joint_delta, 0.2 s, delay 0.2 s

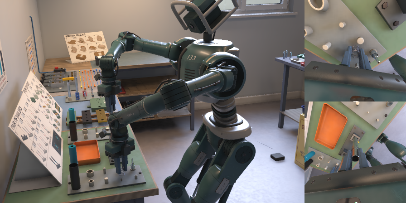R joints 105 20 -105 93 -76 81 -66, 461 -51 976, 0 -1 -100, -70 -71 1, 18. L joints 95 40 -122 98 90 -61 -3, 459 209 814, 0 0 -100, -86 -51 0, 21. Torso joints 382. Base. Camera 581 1391 1498, -20 -92 -33, -98 22 -3

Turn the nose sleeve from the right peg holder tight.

R518497476500519478775494 L500500500500500500500479
